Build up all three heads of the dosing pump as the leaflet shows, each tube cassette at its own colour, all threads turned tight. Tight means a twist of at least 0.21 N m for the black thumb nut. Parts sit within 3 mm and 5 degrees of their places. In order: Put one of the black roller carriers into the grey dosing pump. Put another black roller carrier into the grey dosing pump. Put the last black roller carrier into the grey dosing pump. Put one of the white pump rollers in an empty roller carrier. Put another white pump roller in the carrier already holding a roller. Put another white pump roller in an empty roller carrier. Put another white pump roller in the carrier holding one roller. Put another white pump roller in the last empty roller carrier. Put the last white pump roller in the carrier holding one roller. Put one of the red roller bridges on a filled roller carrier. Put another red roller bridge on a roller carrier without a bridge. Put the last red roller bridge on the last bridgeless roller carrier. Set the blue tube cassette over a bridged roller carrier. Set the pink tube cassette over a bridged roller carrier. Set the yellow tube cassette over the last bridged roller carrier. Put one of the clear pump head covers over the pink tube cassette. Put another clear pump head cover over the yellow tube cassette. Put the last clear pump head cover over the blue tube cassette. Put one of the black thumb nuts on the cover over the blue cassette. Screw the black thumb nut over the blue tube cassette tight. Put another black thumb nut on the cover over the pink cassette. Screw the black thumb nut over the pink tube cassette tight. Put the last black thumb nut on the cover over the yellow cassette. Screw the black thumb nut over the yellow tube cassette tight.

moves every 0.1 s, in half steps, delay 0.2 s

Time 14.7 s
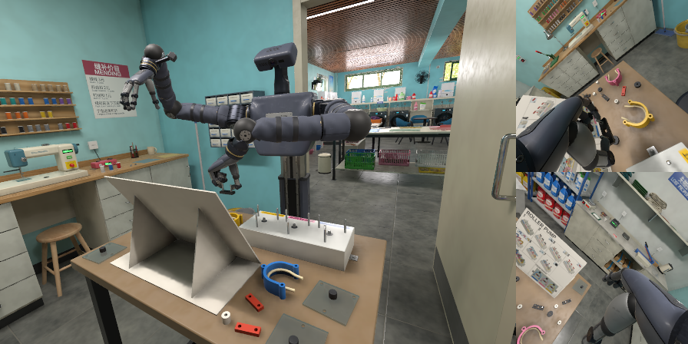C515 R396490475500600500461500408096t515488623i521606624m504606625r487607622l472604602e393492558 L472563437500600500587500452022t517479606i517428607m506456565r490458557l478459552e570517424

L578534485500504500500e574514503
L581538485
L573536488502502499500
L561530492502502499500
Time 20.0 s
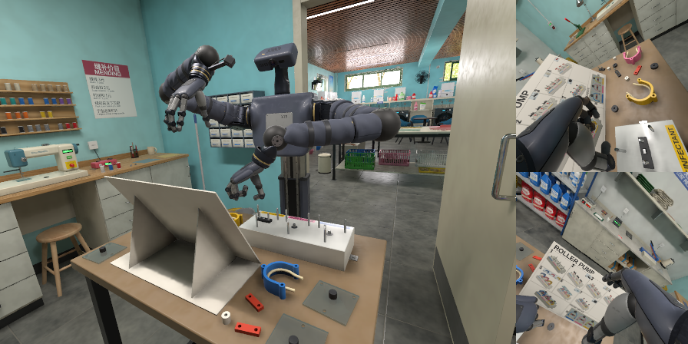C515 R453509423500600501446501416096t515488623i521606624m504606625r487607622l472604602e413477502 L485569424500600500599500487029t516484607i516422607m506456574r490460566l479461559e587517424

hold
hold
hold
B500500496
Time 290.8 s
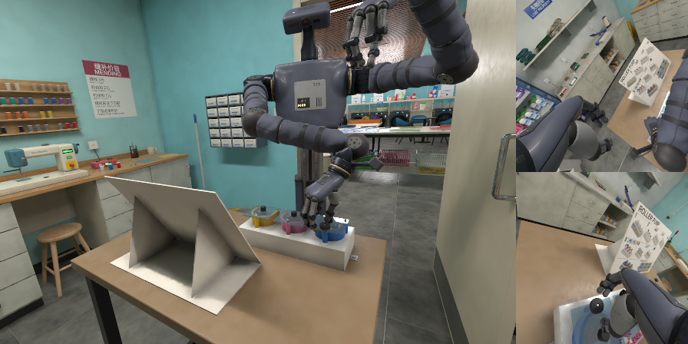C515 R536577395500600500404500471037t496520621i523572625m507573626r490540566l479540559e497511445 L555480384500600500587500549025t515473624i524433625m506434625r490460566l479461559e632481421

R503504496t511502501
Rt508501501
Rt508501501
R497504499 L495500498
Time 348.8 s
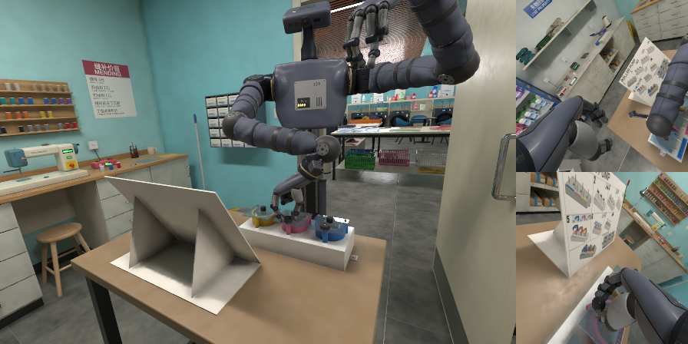C515 R515577408499600500405499532017t509531623i524562625m506563625r490543556l478542551e480512448 L556480383500600500587500549025t515473624i524433625m506434625r490460566l479461559e632481421

Rt520534484i496484494m500484493
hold
hold
Rt519534484i496482493
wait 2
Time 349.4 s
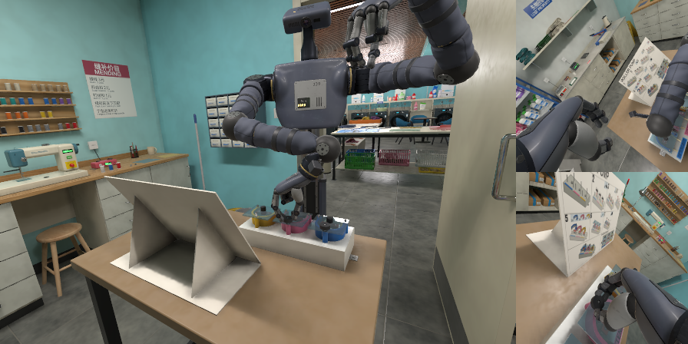C515 R515577409499600500405499532017t511531624i525563625m507562625r490543556l478542551e480512448 L556480383500600500587500549025t515473624i524433625m506434625r490460566l479461559e632481421

hold
Rt514529488i497485494m499488494
Rt507511497i498494498m499495498
Rt500499500i500501500m500501500
Rt500498500i499502500m500502500
Rt501497500i500504500m501503500
Rt502497500i500504500m501504500
Rt504493500i500507500m500509500r500498503l500499501
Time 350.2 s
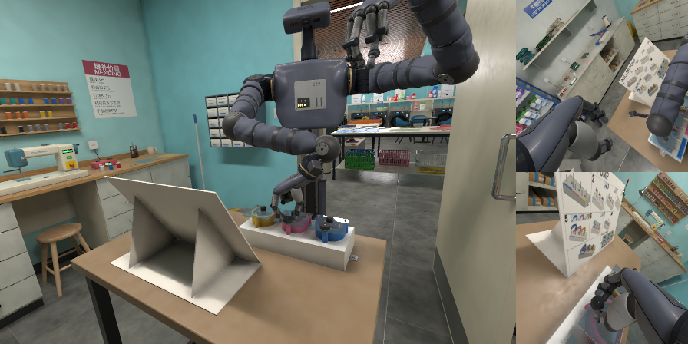C515 R515577409499600500405499533021t509528624i525565625m506563625r490543556l478542551e480512448 L555480383500600500587500549025t515473624i524433625m506434625r490460566l479461559e632481421

Rt506494500i499504500m500507500r500498506l501498505
Rt504496500m499504500r500499504l500499504
Rt502500500r500501505l500499503
Rr500500505l501498503
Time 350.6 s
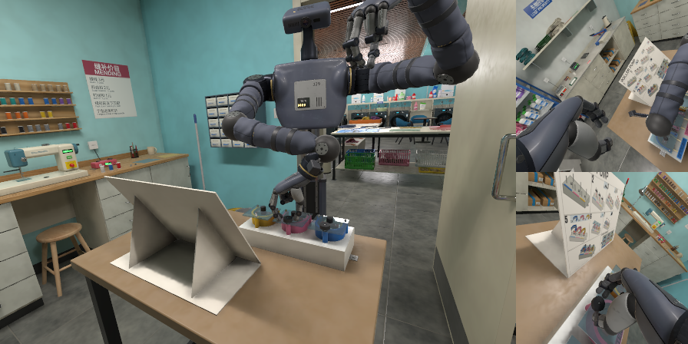C515 R515577408500600500406500533035t515521624i524571625m507572625r490541560l478540555e480512448 L555480383500600500587500549025t515473624i524433625m506434625r490460566l479461559e632481421

hold
Rl501499503
hold
Rr500500501
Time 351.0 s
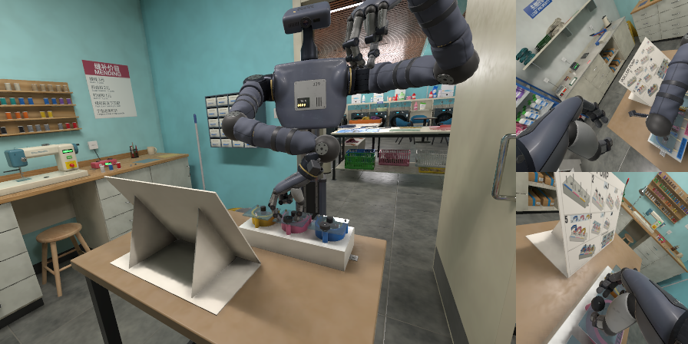C515 R515577408500600500406500533034t515522624i524571625m506571625r490541565l479538558e480512448 L555480383500600500587500549025t515473624i524433625m506434625r490460566l479461559e632481421

R500500500500496500500t500499500i500501500m500501500l500501501
R500500500500472500500
R500500500500442500500
R499500503500426500500e463474500
R499500503500422500500
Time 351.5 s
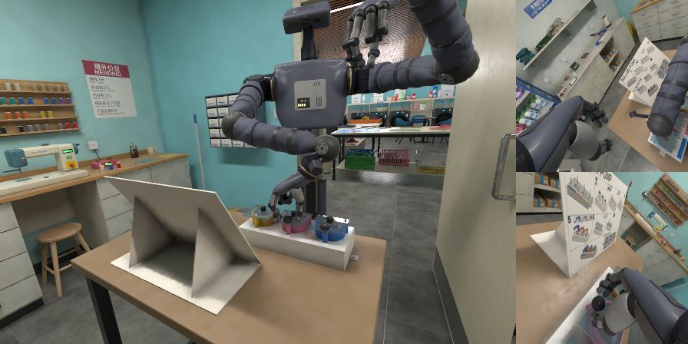C515 R515577408500600500402500519036t515521624i524572625m506572625r490541566l478539559e477511449 L555480383500600500587500549025t515473624i524433625m506434625r490460566l479461559e632481421

R498498501500422500500
R500500500500426500500e457468505
R501500502500452500500
R500500500500482500500
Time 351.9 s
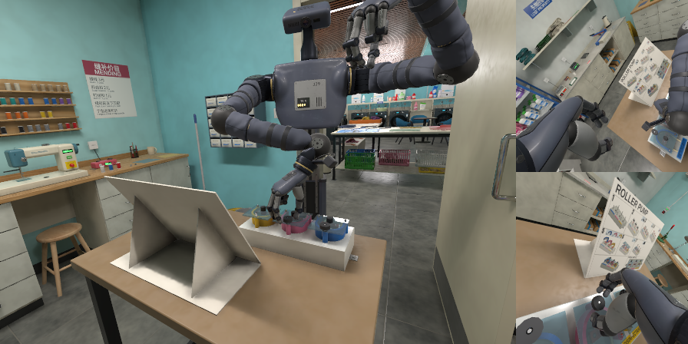C515 R515577408500600500407500462036t515521624i524572625m506572625r490541566l478539559e468504449 L555480383500600500587500549025t515473624i524433625m506434625r490460566l479461559e632481421

R500500500
R502498499500500500500t500502500i500497500m500498500
Rt500504500i500495500m500496500
hold
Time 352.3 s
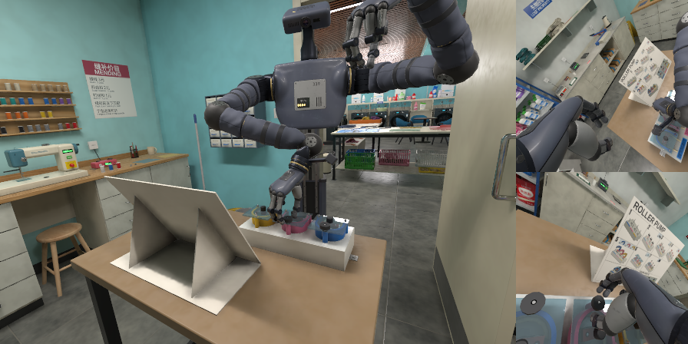C515 R515577408500600500414500449035t515521624i524572625m506572625r490541566l478539559e466503449 L555480383500600500587500549025t515473624i524433625m506434625r490460566l479461559e632481421

R498500501t500504500i500495500m500496500
Ri500495500m500496500
Rt500503500m500496500
Ri500495500m500496500
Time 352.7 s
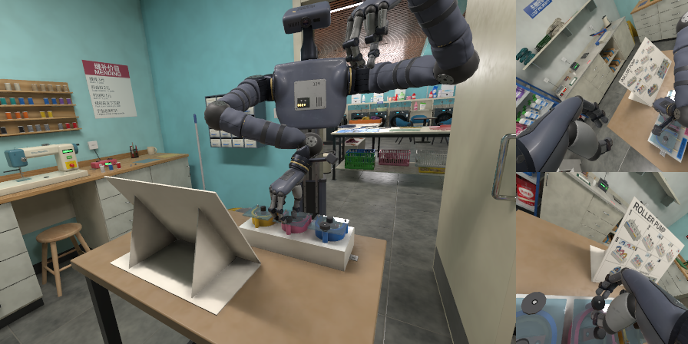C515 R515577408500600500414500449026t515525624i524566625m506568625r490541566l478539559e466503450 L555480383500600500587500549025t515473624i524433625m506434625r490460566l479461559e632481421

Rt500503501i499500500m500496501
Rt500499500i499499499m500501500
Rt501511497i499494498m500496498r500500499l501500499
Rt502523492i498487496m500490495r500500497l501500497
Rt503529489i498484495m500486494
R500500500500504500500r500500497
